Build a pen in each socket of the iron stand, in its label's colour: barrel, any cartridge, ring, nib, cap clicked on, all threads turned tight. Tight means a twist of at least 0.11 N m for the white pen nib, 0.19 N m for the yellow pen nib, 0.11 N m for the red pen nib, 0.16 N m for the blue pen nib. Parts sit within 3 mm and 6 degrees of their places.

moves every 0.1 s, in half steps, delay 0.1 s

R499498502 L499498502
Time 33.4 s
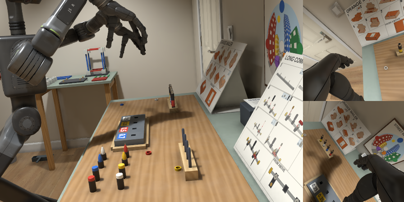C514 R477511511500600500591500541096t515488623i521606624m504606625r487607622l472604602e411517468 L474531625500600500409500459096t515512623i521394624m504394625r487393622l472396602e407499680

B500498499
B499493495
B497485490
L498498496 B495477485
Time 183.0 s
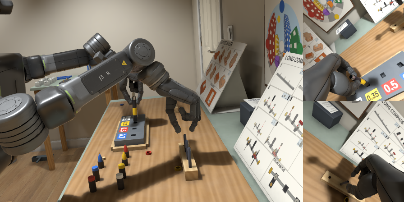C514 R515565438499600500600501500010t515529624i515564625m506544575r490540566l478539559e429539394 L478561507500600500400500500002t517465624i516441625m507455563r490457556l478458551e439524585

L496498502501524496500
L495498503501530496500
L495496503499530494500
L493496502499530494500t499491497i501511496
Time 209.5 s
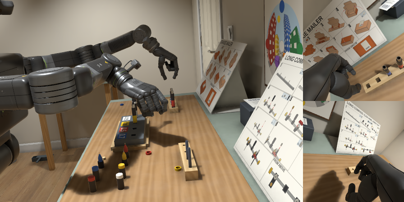C514 R498567469528595491567474430015t517526606i517568607m506544574r490540566l478539560e441528417 L515556587500600500400500500013t515473625i515433625m506457574r490460566l479461560e419527614

R523536398515552510500e490482477
R522536399515552510500e490504477
R520538398516552513500e494520482
R520540398516552513500e494526485
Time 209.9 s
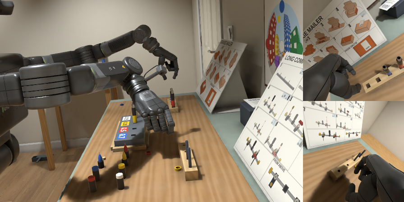C514 R503575448518598493537486408015t517526606i517568607m506544574r490540566l478539560e439524411 L515556587500600500400500500013t515473625i515433625m506457574r490460566l479461560e419528614

R522538399515552510500e498526490
R519532410512542507500
R513526426508528506500
R508514452503516503500
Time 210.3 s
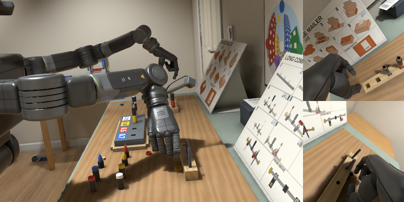C514 R507583429509600498506498400015t517526606i517568607m506544574r490540566l478539560e438530408 L515557587500600500400500500013t515473625i515433625m506457574r490460566l479461560e419528614

hold
R498500496
hold
hold
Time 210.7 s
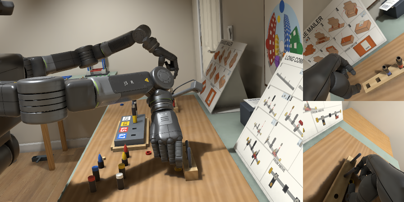C514 R508585425508600498501498400015t517526606i517568607m506544574r490540566l478539560e438531408 L514556587500600500400500500013t515473625i515433625m506457574r490460566l479461560e419528614

hold
hold
R499498502
hold
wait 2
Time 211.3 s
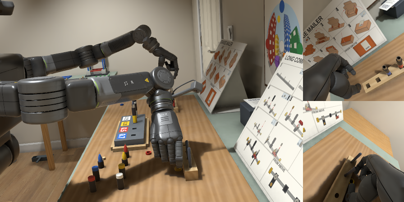C514 R508585426509600498502498400015t517526606i517568607m506544574r490540566l478539560e438531408 L515556587500600500400500500013t515473625i515433625m506457574r490460566l479461560e419528614

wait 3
R494508498
R491520498
R494526498
R498522499
R498512499
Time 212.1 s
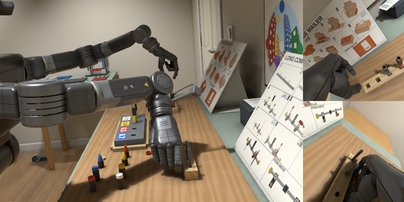C514 R507588425509600498501498400015t517526606i517568607m506544574r490540566l478539560e438533407 L515556587500600500400500500013t515473625i515433625m506457574r490460566l479461560e419528614

R497504500
hold
hold
Rt500504501i500495500
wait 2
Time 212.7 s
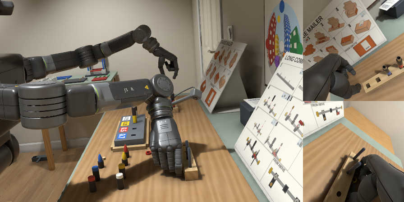C514 R507590426509600498501498400014t517527606i517567607m506544574r490540566l478539560e438534407 L514556587500600500400500500013t515473625i515433625m506457574r490460566l479461560e419528614

Ri501495500
Rt501502500
Rt501502500i501495500
Rt500503500i500495500
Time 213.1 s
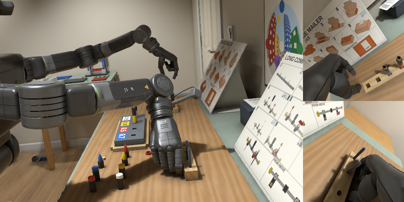C514 R507589426509600498502498400007t517530606i518561608m506544574r490540566l478539560e438534408 L514557587500600500400500500013t515473625i515433625m506457574r490460566l479461560e419528614

Rt500500501i499500500
Rt500501500i500499499m500500498r500500499l501500498
Rm500500497r500500497l501500497
Rt500502499i500497499m500500497
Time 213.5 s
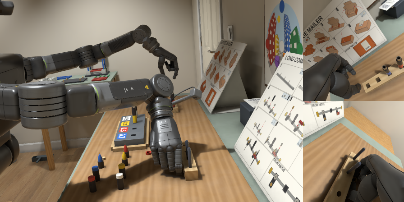C514 R507589426509600498501498400006t517531606i518560608m506544574r490540566l479539560e438534408 L515556587500600500400500500013t515473625i515433625m506457574r490460566l479461560e419528614

Rm500500497r500500497l500501498
hold
hold
R497496497
R497488497
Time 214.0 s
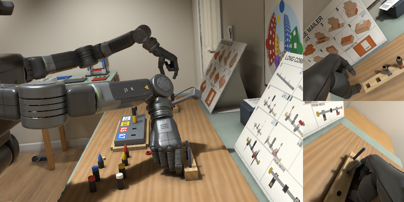C514 R507590426509600498501498400005t517532606i518560608m506544570r490540562l479540556e438534408 L514556587500600500400500500013t515473625i515433625m506457574r490460566l479461560e419528614

R497480497
R492476504500498500500
R483474527500488500500
R476472555500478500500t500501500m500500499r500501499l500500499e498480499
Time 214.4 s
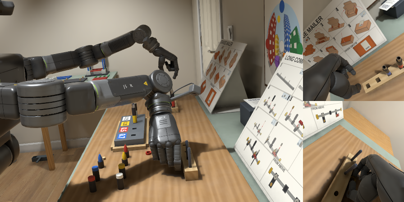C514 R506586426508600498503498400005t517532606i518559608m506544570r490540562l479540556e437532407 L515556587500600500400500500013t515473625i515433625m506457574r490460566l479461560e419528614

R470468579500468500500
R467464592502462501500e504468511
R466462596502460501500e506460518
R465462598502460501500e507450523
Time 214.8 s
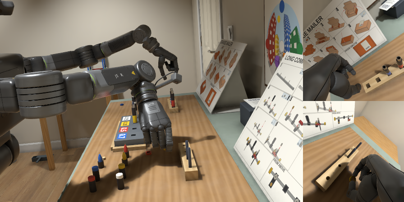C514 R501580443508600501526498403005t518532607i518559608m506544569r490541561l478540555e438528407 L515556587500600500400500500013t515473625i515433625m506457574r490460566l479461560e419528614

R464464596502460501500e507448529
R465464595500460500500e507460529
R466464593500460500500e509474533
R465464595502460501500e510478536
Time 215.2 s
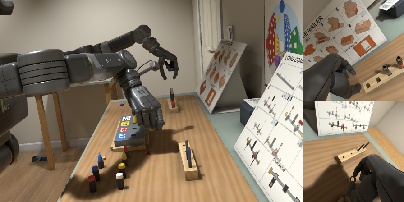C514 R493573463508600503552498415005t518532607i518559608m506544569r490541561l478540555e439518413 L514557587500600500400500500013t515473625i515433625m506457574r490460566l479461560e419528614

R465462595503460500500
R465464595503460500500
R465462595502460501500
R465462595502460501500
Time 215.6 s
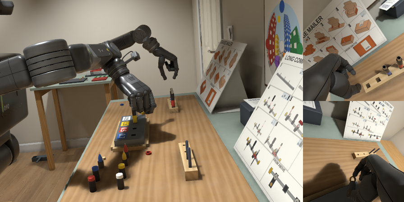C514 R486566483507600506574499433005t518532607i518559608m506544569r490541561l478540555e441514420 L514556587500600500400500500013t515473625i515433625m506457574r490460566l479461560e419528614

R465466595500462500500e507480552
R467472592500464500500e506482551
R472490573500474500500e505490545
R481506549503486500500
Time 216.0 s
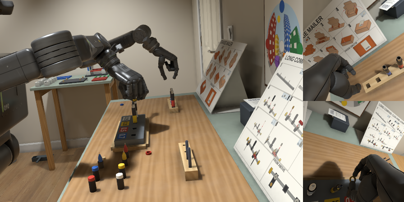C514 R479560502504600507589499454005t518532607i518559608m506544569r490541561l478540555e442510430 L514556587500600500400500500013t515473625i515433625m506457574r490460566l479461560e419527614

R490510522503494500500
R496504505
hold
hold
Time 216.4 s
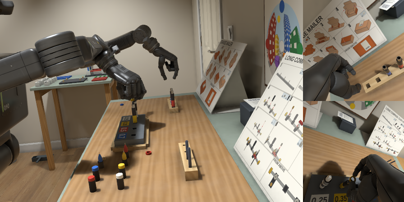C514 R478561507504600508591500458005t518532607i518559608m506544569r490541561l478540555e443510435 L515557587500600500400500500013t515473625i515433625m506457574r490460566l479461560e419527614

hold
hold
R498498499
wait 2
R498498499504500511500
R500498497508500522500
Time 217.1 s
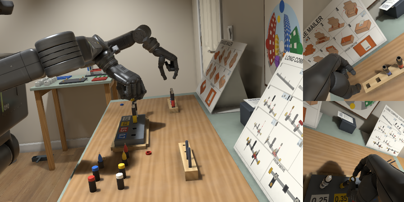C514 R478561507504600508591500458005t518532607i518559608m506544569r490541561l478540555e443510435 L515556587500600500400500500013t515473625i515433625m506457574r490460566l479461560e419527614

R501498496509500527500
R498498496510500526500
R497498497507500516500
R497498497
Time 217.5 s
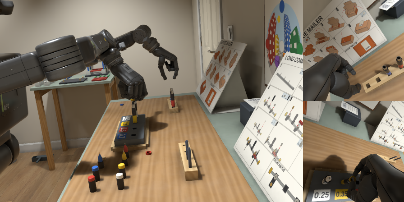C514 R477561507487598513589517458005t518532607i518559608m506544569r490541561l478540555e443513433 L515556587500600500400500500013t515473625i515433625m506457574r490460566l479461560e419527614

hold
R497498497500500500500
hold
R500498497
hold
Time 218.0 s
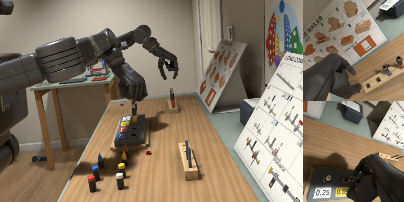C514 R477561507484598515589520459005t518532607i518559608m506544569r490541561l478540555e443514433 L514556587500600500400500500013t515473625i515433625m506457574r490460566l479461560e419527614

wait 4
R497498497
hold
hold
hold
R498500496
R497502497
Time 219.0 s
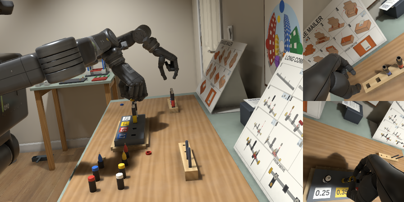C514 R477561507485598515589520459005t518532607i518559608m506544569r490541561l478540555e443514433 L515556587500600500400500500013t515473625i515433625m506457574r490460566l479461560e419527614

R497504497
R497508497
R497510497
R497510497
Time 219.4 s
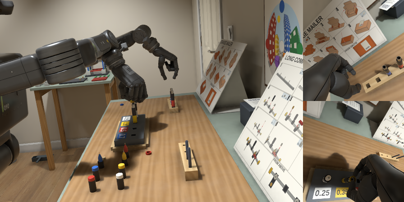C514 R477563507485598515589520459005t518532607i518559608m506544569r490541561l478540555e443514432 L515556587500600500400500500013t515473625i515433625m506457574r490460566l479461560e419527614

R498510499
R498510499
R498510499
R497510497
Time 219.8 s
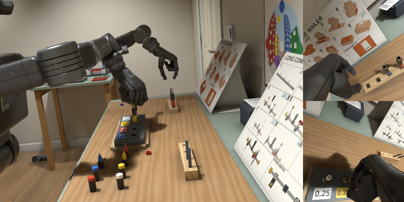C514 R477566507484598515589520459004t518532607i518559608m506544569r490541561l478540555e444516432 L515556587500600500400500500013t515473625i515433625m506457574r490460566l479461560e419527614

R497508497
R497506497
hold
hold
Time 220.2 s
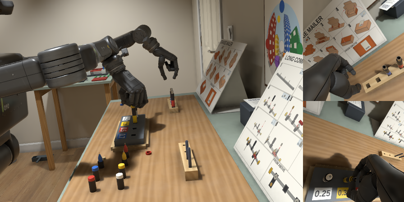C514 R477567507485598515589520459004t518532607i518559608m506544569r490541561l478540555e444517432 L515556587500600500400500500013t515473625i515433625m506457574r490460566l479461560e419527614

R498498499
Ri500498500
Ri500499500
Rt500499500i500501500
hold
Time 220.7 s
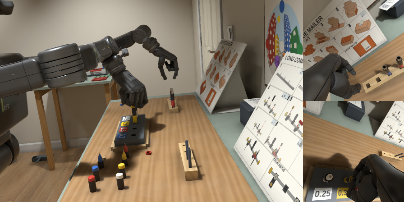C514 R477567507484598515589520459004t518532607i518559608m506544569r490541561l478540555e444517432 L515556587500600500400500500013t515473625i515433625m506457574r490460566l479461560e419527614

Rt500497500i500502499
Rt500497500i500503500
Rt500494500i499508500m500500502r500500502l500500502
Rt500496500m500500504l500499502
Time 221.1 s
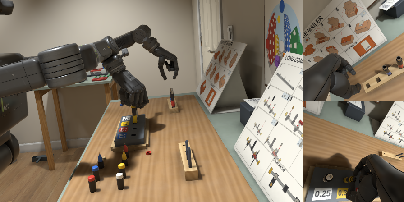C514 R477567507484598515589520459009t518529607i518562608m506544569r490541561l478540555e444517432 L515556587500600500400500500013t515473625i515433625m506457574r490460566l479461560e419527614

Rm500500504r500500502l501499503
Rm500500503r500500502
Rm500500502r500500502
R497492497l500500501
R498484499r500499501
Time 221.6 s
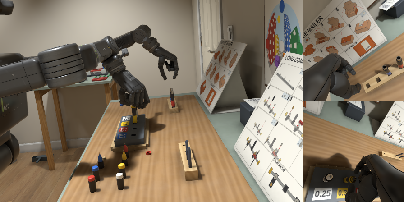C514 R477567507484598515589520459015t518525607i517568608m506544574r490541565l479539559e444517432 L515556587500600500400500500013t515473625i515433625m506457574r490460566l479461560e419527614

R498484499
Rr500500501
hold
hold
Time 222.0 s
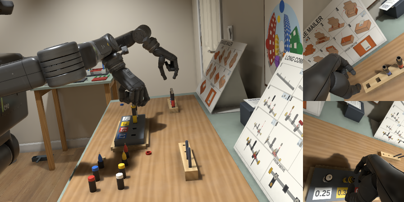C514 R477565507484598515589520459016t518525607i517568608m506544574r490540566l479539559e444516432 L515556587500600500400500500013t515473625i515433625m506457574r490460566l479461560e419527614

Ri500500501
Rt500496507i498506509
Rt500484515i497519516
Rt499471516i498531514
Rt500470509i500526506
Rt498479501i501516499
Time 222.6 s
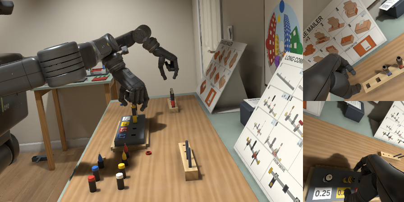C514 R477565507484598515589520459042t518509622i514589624m506544574r490540566l479539559e444516432 L515556587500600500400500500013t515473625i515433625m506457574r490460566l479461560e419527614

Rt498490499
hold
hold
Ri500501500
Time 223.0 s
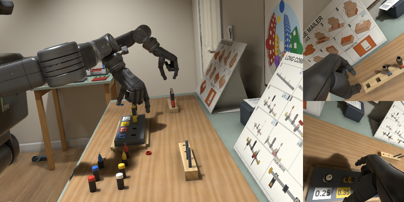C514 R477565507484598515589520459071t515488623i515605623m506544574r490540566l479539559e444516432 L515556587500600500400500500013t515473625i515433625m506457574r490460566l479461560e419527614

R497498485498498499500t500504501i500489502
R495502458497492497500t500509501i500483502e493496461
R494506428497486495500t500514501i500484501e485496432
R491510408496482492500t500513500i500488500e477502410
R490510397496480492500t500512500i500488500e469508401
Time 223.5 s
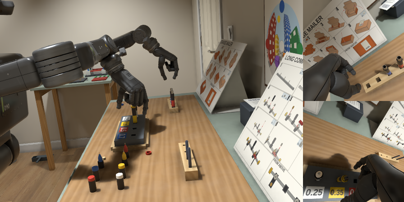C514 R477566499486598512591518463054t515497624i515590625m506544574r490540566l479539559e442516425 L515557587500600500400500500013t515473625i515433625m506457574r490460566l479461560e419527614

R490512394495480491500t500512500i500488500e460508396
R490510394495480491500t500513500i500488500
R490512394493480492500t500511500i500488500
R490512394493480492500t500510500i500495500
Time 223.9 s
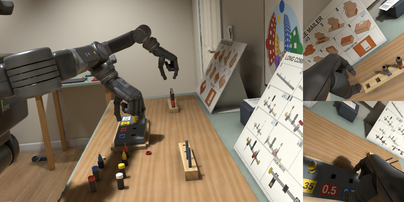C514 R476569478491599507596510476031t515513624i515575625m506544574r490540566l479539559e435517404 L515556587500600500400500500013t515473625i515433625m506457574r490460566l479461560e419527614

R490512394495480491500t500509500i500495500
R490512394495480491500t500499500
R491512396495480493500t500500499i501494499m500500498r500500498l500500499e416514420
R491510403495482493500t500503500i500499500m500500501r499500500l500500501
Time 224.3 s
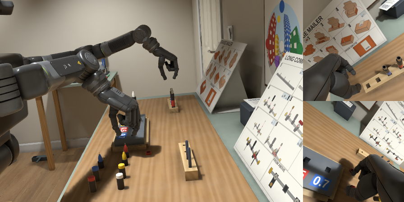C514 R474572457497600503599504490018t515523624i515568626m506544574r490540566l479539559e421521384 L515556587500600500400500500013t515473625i515433625m506457574r490460566l479461560e419528614

R493508420497486495500t500504500i500498500m500500501l501500500
R494506444498492496500t500504500i500498500m500500499r500500499l500500499
R497502472i500501500m499500500r501500500l501500500
Rt500502500
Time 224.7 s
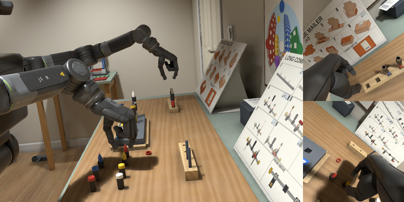C514 R473574440500600500600500500014t515525624i516565625m506543574r490540566l479539559e406524373 L514556587500600500400500500013t515473625i515433625m506457574r490460566l479461560e419528614

Rm500500501r500500501l500500501
hold
hold
hold
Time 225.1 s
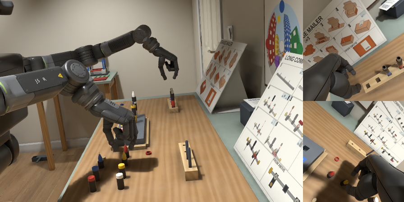C514 R473574439500600500600500500013t516527624i516566625m506544574r490540566l478539560e405524372 L515556587500600500400500500013t515473625i515433625m506457574r490460566l479461560e419528614

hold
hold
hold
hold
hold
R499498502
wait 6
R497522500
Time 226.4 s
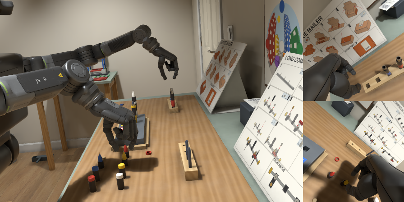C514 R474574439500600500600500500013t516527624i516566625m506544574r490540566l478539560e405524372 L515556587500600500400500500013t515473625i515433625m506457574r490460566l479461560e419528614

R497544500
R496550499
R498538499
R498522499
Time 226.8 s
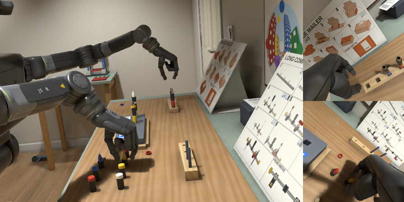C514 R473582439500600500600500500013t516527624i516566625m506544574r490540566l478539560e406527372 L515556587500600500400500500013t515473625i515433625m506457574r490460566l479461560e419528614

hold
R497498500
hold
R497498500
Rt500505500i500495500
hold
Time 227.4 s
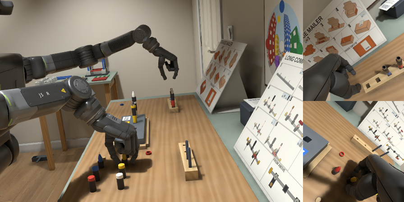C514 R473584439500600500600500500013t516527624i516566625m506544574r490540566l478539560e406528372 L514556587500600500400500500013t515473625i515433625m506457574r490460566l479461560e419528614

Ri500495500
Rt499504500i500495500
Rt499504500i500495500
Rt499500500i500499500
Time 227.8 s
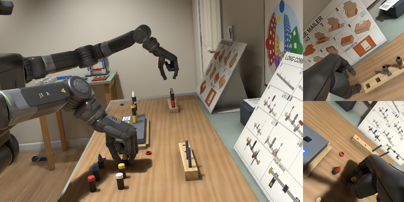C514 R473584439500600500600500500006t515532624i516561626m506544574r490540566l478539560e406528372 L515556587500600500400500500013t515473625i515433625m506457574r490460566l479461560e419528614

Rt501504498i501495498m500500499r500500499l500500499
Rt501507497i501493497m500500497r500500497l501500497
R499482502500494500500
R499452504500482500500t501508498i501493498m500500497r500500497l501501497e491478495
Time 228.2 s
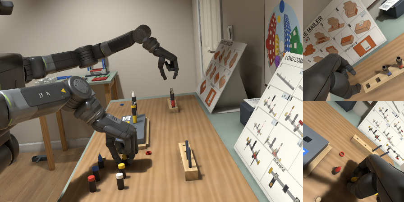C514 R473584439500600500600500500004t515532624i516559625m506544573r490540565l479539559e406528372 L515556587500600500400500500013t515473625i515433625m506457574r490460566l479461560e419528614

R499432514500464500500m500500497r500500497l501500497e490468497
R499430533500444500500m500500497r500500497l500500498
R501440552500430500500m500500497r500500497l500500498
R504454565500426500500
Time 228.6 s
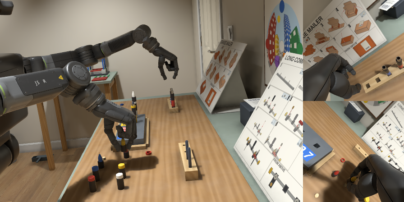C514 R473573443500600500597500523004t515533624i516559625m506544569r490540561l479539555e404524371 L514556587500600500400500500013t515473625i515433625m506457574r490460566l479461560e419527614

R505466573500426500500m500500497r500501498l500501498
R506474576500426500500
R503478577500426500500
R501480578501428498500t502507499m500501498r499501499l500501499
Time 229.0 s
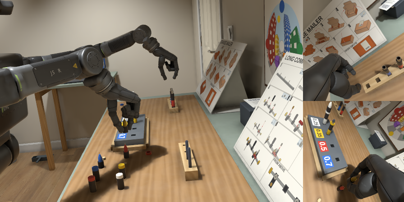C514 R475566457500600499573501569004t515533624i516559625m507544566r490541558l479540553e412522377 L515556587500600500400500500013t515473625i515433625m506457574r490460566l479461560e419528614

R503480579503428500500e563502556
R503482579500428500500e567502567
R503480579500426500500e568506575
R501482578501426498500e568508585
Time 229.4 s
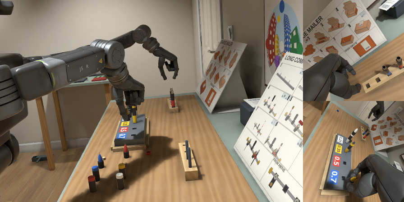C514 R475562473500600500530500595005t516533624i516559625m507545564r490542558l478541552e424522388 L515556587500600500400500500013t515473625i515433625m506457574r490460566l479461560e419528614

R503480577501426498500
R504478578501426498500
R504480578500428500500
R503482577500428500500
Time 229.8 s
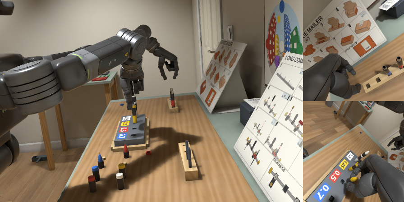C514 R476558489500600500478500598004t516533624i516559625m507545564r490542558l478541552e437523407 L515556587500600500400500500013t515473625i515433625m506457574r490460566l479461560e419528614

R501486572500436500500e534488627
R501494562501456498500
R502498542500476497500
R499500517
